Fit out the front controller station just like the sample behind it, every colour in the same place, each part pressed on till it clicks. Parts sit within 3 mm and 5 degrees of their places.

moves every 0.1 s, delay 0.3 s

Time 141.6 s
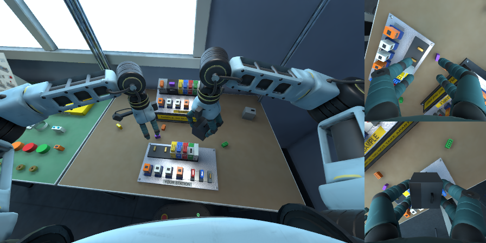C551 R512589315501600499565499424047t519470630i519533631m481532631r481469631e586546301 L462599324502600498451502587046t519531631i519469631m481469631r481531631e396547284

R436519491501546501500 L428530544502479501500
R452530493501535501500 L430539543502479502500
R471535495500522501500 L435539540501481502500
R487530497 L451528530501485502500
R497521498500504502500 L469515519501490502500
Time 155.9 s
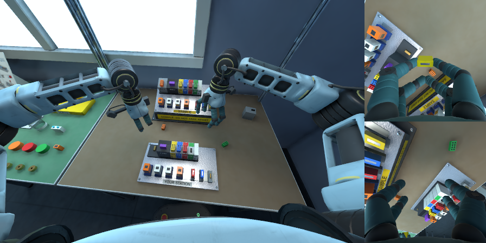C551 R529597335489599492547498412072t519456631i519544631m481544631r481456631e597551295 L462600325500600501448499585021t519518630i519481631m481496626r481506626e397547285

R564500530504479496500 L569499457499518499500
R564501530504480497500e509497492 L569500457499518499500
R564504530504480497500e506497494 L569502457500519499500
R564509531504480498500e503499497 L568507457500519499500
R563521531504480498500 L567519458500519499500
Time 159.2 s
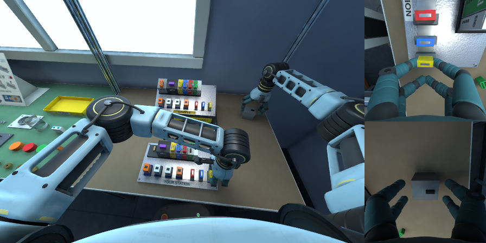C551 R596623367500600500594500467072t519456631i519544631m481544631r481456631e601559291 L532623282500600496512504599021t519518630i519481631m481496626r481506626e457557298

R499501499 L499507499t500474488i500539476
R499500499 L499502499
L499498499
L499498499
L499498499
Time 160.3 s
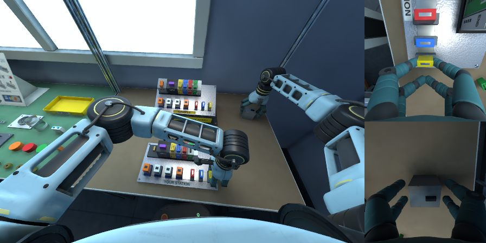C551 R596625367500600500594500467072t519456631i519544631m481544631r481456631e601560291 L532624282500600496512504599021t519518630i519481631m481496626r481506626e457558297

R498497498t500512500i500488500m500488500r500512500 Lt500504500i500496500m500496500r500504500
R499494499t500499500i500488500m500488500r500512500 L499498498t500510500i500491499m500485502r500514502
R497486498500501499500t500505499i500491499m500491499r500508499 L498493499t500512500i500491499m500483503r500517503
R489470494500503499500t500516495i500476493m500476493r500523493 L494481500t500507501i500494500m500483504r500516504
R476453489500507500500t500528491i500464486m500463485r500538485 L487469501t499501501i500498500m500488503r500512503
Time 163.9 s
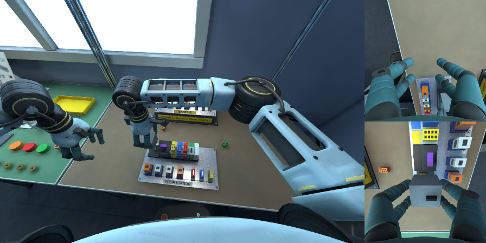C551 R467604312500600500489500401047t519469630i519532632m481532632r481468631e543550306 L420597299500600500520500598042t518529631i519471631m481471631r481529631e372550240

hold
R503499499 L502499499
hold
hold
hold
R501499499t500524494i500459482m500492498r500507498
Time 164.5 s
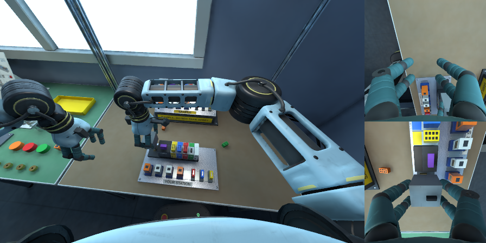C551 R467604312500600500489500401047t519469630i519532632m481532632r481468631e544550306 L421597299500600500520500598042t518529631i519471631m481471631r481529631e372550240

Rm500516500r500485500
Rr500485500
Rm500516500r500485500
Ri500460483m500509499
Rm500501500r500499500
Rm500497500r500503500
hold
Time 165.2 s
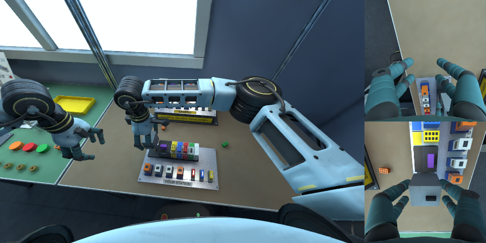C551 R467604313500600500489500401047t519468631i519532631m481546632r481454631e544550306 L421597299500600500520500598042t518529631i519471631m481471631r481529631e372550240

hold
hold
R502499498501499505500
R502500497501499508500
R502507497501499508500
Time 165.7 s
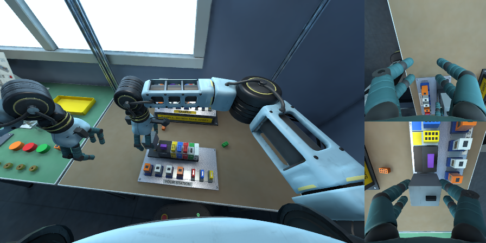C551 R467604312500600500489500401047t519468631i519532631m481545632r481456631e544550306 L421597299500600500520500598042t518529631i519471631m481471631r481529631e372550240

R502514499
R503522499
R504526499
R504525499
R503521498
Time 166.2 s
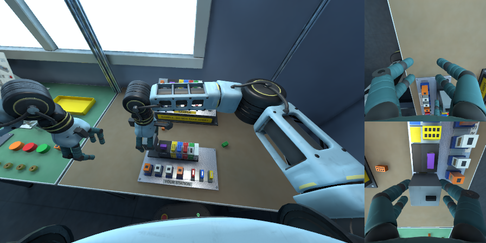C551 R467609312492600501490500400047t519468631i519532631m481545632r481456631e548553307 L421597299500600500520500598042t518529631i519471631m481471631r481529631e372550240

R502516499
R501512499
R501511499 L501499499
R501510499
R501510499
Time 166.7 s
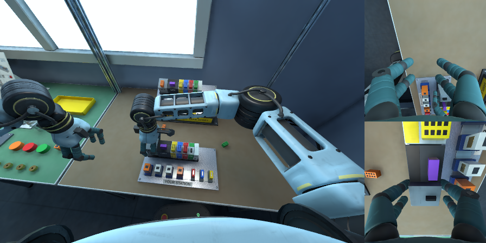C551 R468618312492600501490500400047t519468631i519532631m481545632r481456631e549557307 L421597299500600500520500598042t518529631i519471631m481471631r481529631e372550240

R500511499
hold
hold
R501502499
R501498500
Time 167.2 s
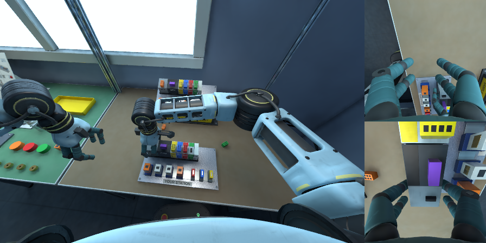C551 R468621312493600501491501400047t519468631i519531631m481545632r481456631e548559307 L421597299500600500520500598042t518529631i519471631m481471631r481529631e372550241

R501497500
hold
R501498499
hold
hold
R501499499t500513498i500479495 L501496499t500497499i500504499m500504499r500496499
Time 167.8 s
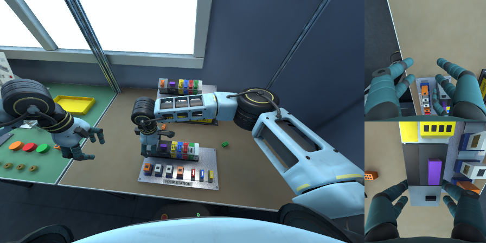C551 R468620312492600501490500400047t519468631i519531631m481545632r481456631e549558307 L421597299500600500520500598042t518529631i519471631m481471631r481529631e372550240

R501500499t500501500i500501500 L501493499t500491498i500513497m500513497r500487497
Rt500498500i500502500m500502500r500498500 L502491500t500496499i500505499m500505499r500494499
R501499499t500496500i500504500m500505500r500495500 L504492502t500491498i500514497m500514497r500486497
R501495499t500496500i500503500m500503500r500497500 L510494507t500504502i500495502m500495502r500506502
R502487499500499500500m500499500r500501500 L518497513
R508471500500495500500t500494500i500507500m500495500r500505500 L529498522501500500500t500506502r500509502
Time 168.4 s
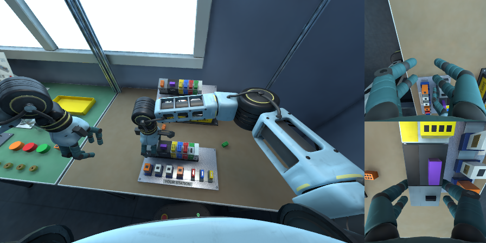C551 R468620312492600501490500400051t519466631i519534631m481545632r481456631e549558307 L421595299500600500520500598029t518523630i519478629m481479629r481521630e372549241

R517456500500489500500m500494500 L538499529e514498548
R536449502500476499500 L544499533502500500500e519497554
R555453503500462499500 L547500535502500500500e524496554
R571467504500451498500 L548502536503500500500
R578482503500445497500 L548505536
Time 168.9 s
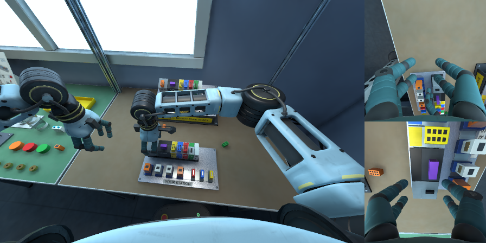C551 R471609312492600501499501400065t519459631i519540631m481543632r481457631e554552307 L431594307500600500520500598037t518526632i519474631m481474631r481526631e377549258

R581493503501443496500 L547513537503500499500
R581498503501443496500m500500499 L547521536503500499500
R581503503502443497500 L546530536504500499500
R581509503502443497500 L547536536
R582523503502442498500 L547538536503500499500
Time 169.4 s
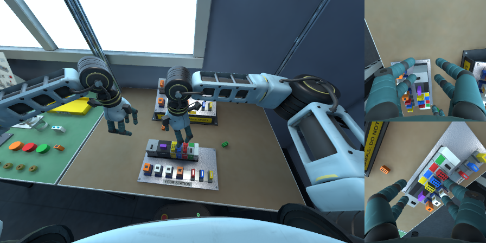C551 R501598314495600498567502426067t519458631i519542631m481542632r481458631e582549303 L451596323500600502520498598037t518527632i519474631m481474631r481526631e391549279

R581535504502443498500 L546537535
R579541503501445498500 L541529532503500499500
R572538502501449498500 L534521527
R554526501501461499500 L523511518
R534514500501475499500 L513505510
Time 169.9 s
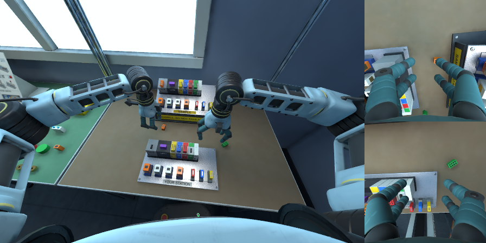C551 R536607315499600500600501502067t519458631i519542631m481542631r481458631e609554283 L471612339501600504520496598037t518527632i519473631m481474631r481526631e410556293

R516504500500488499500
R505501499500495499500 L500500502
hold
hold
R500499499
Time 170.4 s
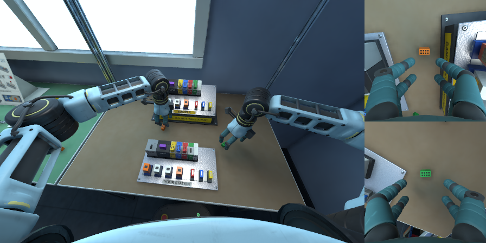C551 R555616316500600500589500546067t519458631i519542631m481542631r481458631e617555272 L479616346501600506520494598037t518527632i519473631m481474631r481526631e417557296

hold
hold
R498499499 L498500499
L497500499
R498499499
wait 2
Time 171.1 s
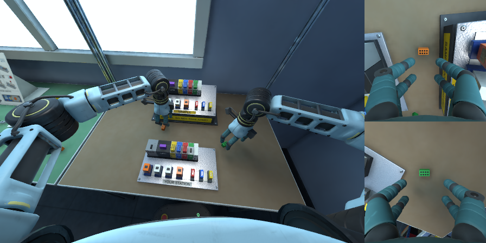C551 R555616316500600500588500547067t519458631i519542631m481542631r481458631e617555272 L479616346501600507520493598037t518527632i519473631m481474631r481526631e417557296

hold
R499502499t500511500i500489500m500489500r500510500 L499502499
R499507499t500504500i500494500m500493500r500506500 L499507499
R499518499t500513499i500480498m500480498r500519498 L499518499
R499528499t500504500i500495500m500495500r500505500e497505504 L500528498
R499535499i500495500m500496500r500505500 L500535498
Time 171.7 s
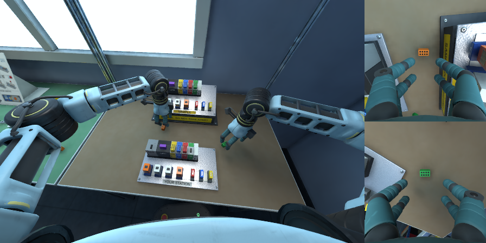C551 R555617316500600500588500547056t519464631i519536631m481536631r481463632e617555272 L479617346502600507520493598037t518527632i519473631m481474631r481526631e417557296

R499535499i500503500m500503501r500498500 L499535499
R499527499 L499527499
R499517499i500502500 L499517499
R500507499
hold
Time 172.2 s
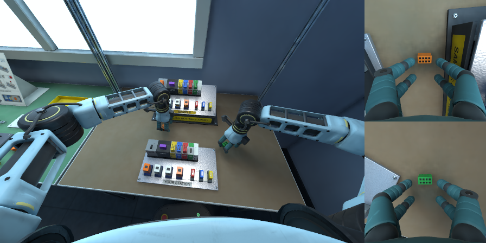C551 R554630316500600500588500547046t519468631i519530631m481530631r481469631e616558274 L479630346501600506520494598037t518527632i519473631m481474631r481526631e418563295

hold
hold
Lt500493500i500507500m500507500r500494500
L500499498t500487500i500513500m500513500r500488500
Lt500487500i500513500m500513500r500488500
Lt500496500i500505500m500506500r500489500
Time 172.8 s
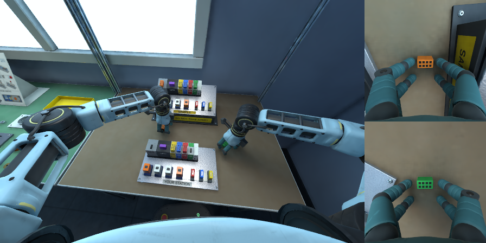C551 R555632316500600500588500547046t519468631i519531631m481531631r481469631e616559274 L479632346501600507520493598037t518527632i519474631m481474631r481526631e419564295

Lt500500499i500500499m500505500r500494500
L499499499t500490497i500512496m500508497r500493498
L499495499t500480492i500527488m500522489r500481490
L499487498500501500500t500472486i500540478m500532479r500470480
L498470495500508500500t500471485i500544474m500529479r500471479
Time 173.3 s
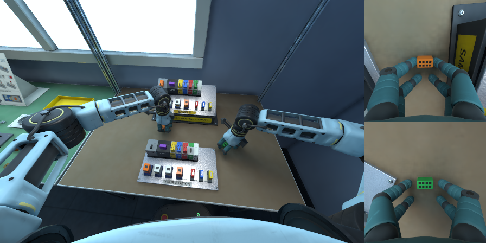C551 R555632316500600500588500547046t519468631i519531631m481531631r481469631e616559274 L479632346501600507520493598025t518520632i519478632m481486631r481513631e419564295

L496453492500518500500m500526481r500474481
L493444486500532500500t501474487i500543474
L491444481500545500500
L489458477500553500500
L488474476499557501500
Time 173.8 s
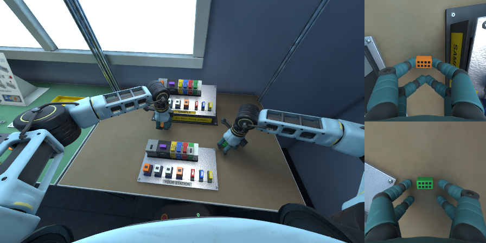C551 R554632316500600500588500547046t519468631i519531631m481531631r481469631e616559274 L479623344502600507528493596021t518516631i519479632m481496627r481506628e416560295

L488488476499558501500
L488495476499559501500e482496490
L488499476499558500500e483496490
L488500476499558500500e484498490
L489500476499558500500
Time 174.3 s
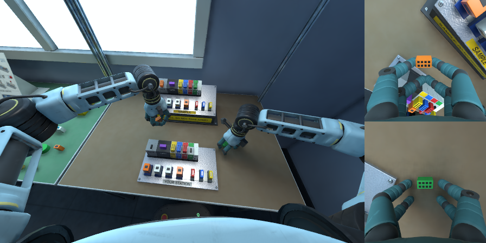C551 R555632316500600500588500547046t519468631i519531631m481531631r481469631e616559274 L474607335506600504590493543021t519516631i519479632m481496627r481506628e406553291

L489500476499558500500
L489499476499557500500
L488499476500557500500
L489500476500557500500
L489500476500558500500
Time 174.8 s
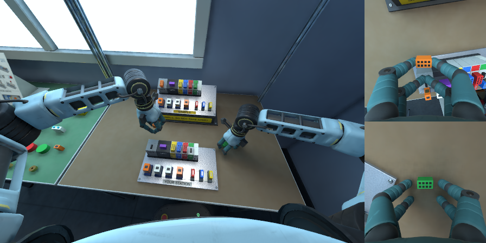C551 R555632316500600500588500547046t519468631i519531631m481531631r481469631e616559274 L469607325506600498590494458021t519516631i519479632m481496627r481506628e399553287

L489500476499557501500
L490499477499554501500
L492500481499544501500
L494500486499532500500
L496504492499518500500t499474487i501543474r500475482
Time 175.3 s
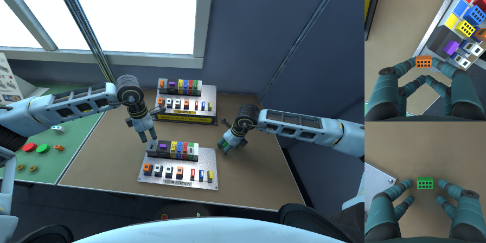C551 R555632316500600500588500547046t519468631i519531631m481531631r481469631e616559274 L464607315502600494527494404021t519516631i519479632m481496627r481506628e394553283

L498506496i501543474
L499506499i501543473
Li501543473
L500501499i501543473
Li501543473
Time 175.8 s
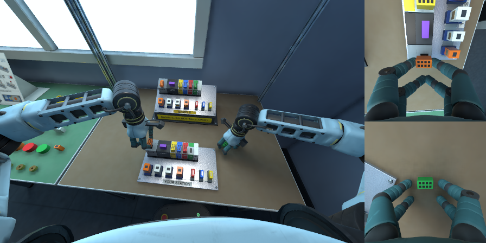C551 R555632316500600500588500547046t519468631i519531631m481531631r481469631e616559274 L462608310499600493489493401021t518516631i519479632m481496627r481506628e393554282

Li501543473
Li501543473
Li501543473
Li501543473
L501499499i501543473
Li501543473
Li501544473
Li501544473
L499500499i501544473
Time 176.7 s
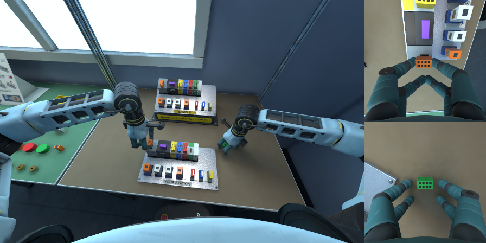C551 R555632316500600500588500547046t519468631i519531631m481531631r481469631e616559274 L463609310499600493490493401021t518516631i519479632m481496627r481506628e393554282

Li501544473
L499501498503500500500i501544473
L500503496506500499500i501544473e494496495
L500506495508500499500i501544473e494499494
L500509496i501544473e496502496
L499510498i501544473e498503498
L499511500i501544473e501506500
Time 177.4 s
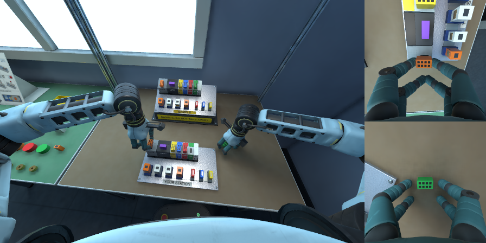C551 R555632316500600500588500547046t519468631i519531631m481531631r481469631e616559274 L463610310499600497490497401021t518516631i519479632m481496627r481506628e392554281

L500510500i501544473e500505500
L500509499t500475488i501544473e500504500
L499508499i501544473
L499508499i501544473
L499505499i501544473
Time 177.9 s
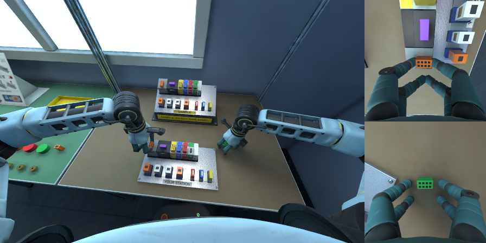C551 R555632316500600500588500547046t519468631i519531631m481531631r481469631e616559274 L463614310500600501490501401021t518516631i519479632m481496627r481506628e391555281

L499500499t501473486i500543475
L499498499
hold
hold
L500499499
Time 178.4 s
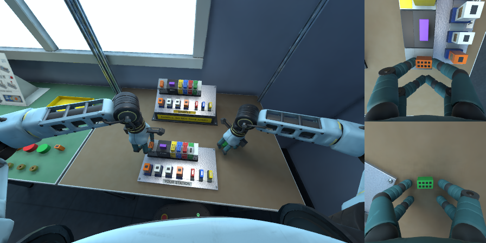C551 R555632317500600500588500547046t519468631i519531631m481531631r481469631e616559274 L462614310501600501490501401021t518516631i519479632m481496627r481506628e391555281

hold
L500499499500499500500
hold
hold
hold
Rt500512500i500488500m500488500r500512500 Lt500485494i500524490m500514492r500486492
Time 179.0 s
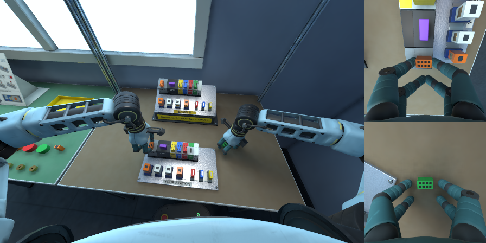C551 R555632316500600500588500547046t519468631i519531631m481531631r481469631e616559274 L463613309500600501490501401021t519516631i519479632m481496627r481506628e392555281

R500499499 L500500499t500501500i500501500m500501500r500501500
Rt500512500i500488500m500488500r500512500 Lt500502500i500498500m500498500r500502500
Rt500512500i500488500m500488500r500512500 Lt500504500i500496500m500496500r500504500
Rt500505498i500493498m500493498r500507498 L500499499t500510500i500491499m500485501r500513501
R500498499t500514494i500478491m500480491r500519492 L499496499t500514499i500488498m500481502r500517502
R500494499t500522488i500465480m500471482r500528483 L498489499t500509500i500494499m500482503r500517503
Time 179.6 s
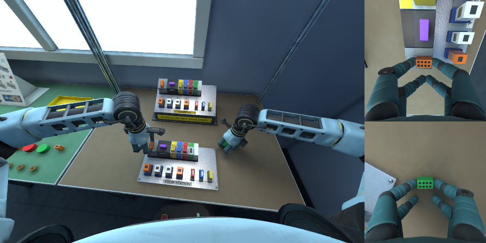C551 R555632316500600500588500547025t519480632i519521631m481519631r481480631e616559274 L463613309500600501490501400026t519518631i519476632m481494628r481508628e392555281

R497485498500499500500t500525487i500462477m500471481r500528482 L495481497t500503500i500500499m500488502
R486468495500491500500t500527487i500460476m500477485r500523485 L487472494m500493501r500507501
R471451490500481500500t499526488 L478467491i500503500
R450443484500467500500 L466468487
R433444479500455499500 L458473485
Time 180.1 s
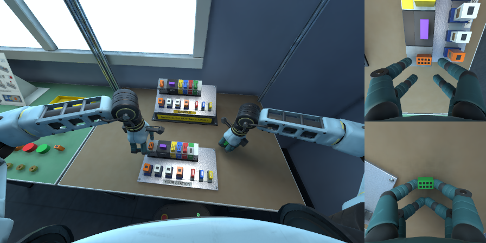C551 R554629316500600500588500547021t519482630i519520631m481504626r481494626e616558274 L462609309500600501490501400045t519530631i519468631m481474631r481526631e390553279

R423460476499447499500e449490555 L453482483
R422476475499446499500e440491554 L453490483
R434490479499454500500 L459496484
R451497484500466501500 L467498487
R473503490500480501500 L479499491499500501500
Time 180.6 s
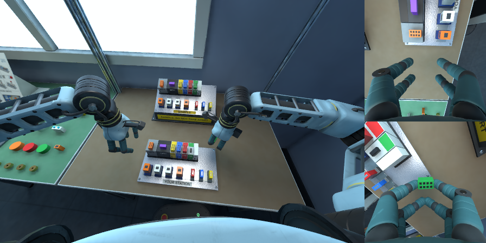C551 R530608309501600501548499588021t518482630i519520631m481504626r481494626e601553292 L446598304501600501490501400043t519529631i519471631m481472631r481529631e379549263

R489507494 L489499494
R498507497
hold
R500501500500500501500
hold
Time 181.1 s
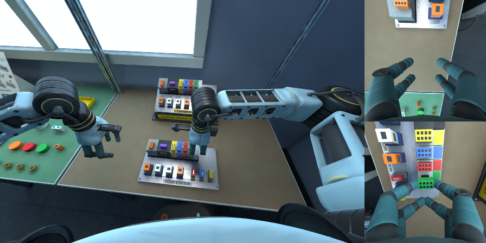C551 R514607304501600500511499599021t518482630i519520631m481504626r481494626e590553300 L435596300500600501490501400042t519529631i519471631m481472631r481529631e375549253

hold
R501499499
hold
hold
R502500499
hold
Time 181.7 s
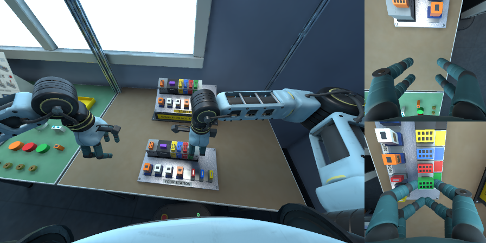C551 R514608304500600500511500599021t518482630i519520631m481504626r481494626e590553300 L435596300500600500490500400042t519529631i519471631m481472631r481529631e375549253

hold
Rt501525488i499460475
Ri499460475
Ri499460475
R500501498501500501500i499460475
R500504498504502502500i499460475
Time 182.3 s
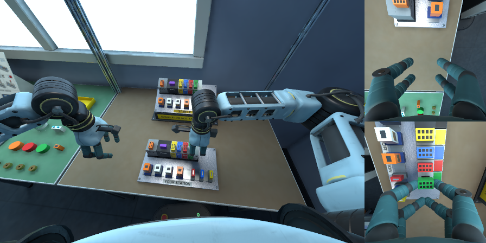C551 R514608304500600500511500599021t518482630i519520631m481504626r481494626e590553299 L435596300500600500490500400042t519529631i519471631m481472631r481529631e375549253

R500507498505502502500i499460475
R501509498i499460475
R501510498i499460475
R501511499i499460475
R500511499t500525489i499460475
